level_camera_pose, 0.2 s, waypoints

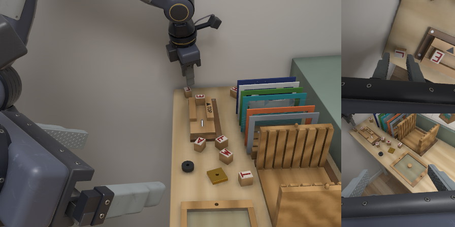R -79 219 234, 51 62 59, 74 4 -67, 110. L 15 420 783, 5 97 25, 26 22 -94, 31. Camera 488, -4 57 82, 100 8 0
R480555309551562559574504433110 L504605446505597525526522406031

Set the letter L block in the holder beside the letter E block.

R480555308 L503608447506597524520522405031
